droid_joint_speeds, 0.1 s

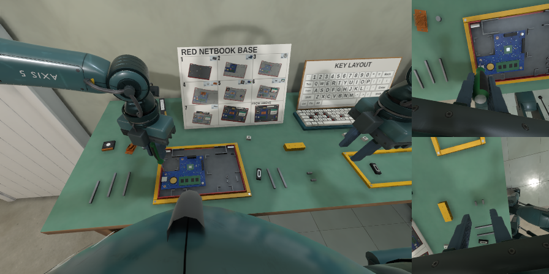R joints 83 91 -75 124 -86 96 -57, 325 -393 975, 0 0 -100, -100 0 0, 34. L joints 113 32 -112 118 -78 73 58, 376 101 952, 0 1 -100, -37 -93 -1, 22. Torso joints 372. Base. Head -5 48. Camera 108 -7 1298, 67 -6 -74, -9 -100 0

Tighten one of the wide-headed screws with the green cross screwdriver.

[0.00, 0.00, 0.00, 0.00, 0.00, 0.00, 0.00, 0.69, -0.15, 0.06, 0.16, 0.00, -0.09, 0.14, -2.26, 1.00, 0.000, 0.000, 0.000, 0.00, 0.00, 0.00]
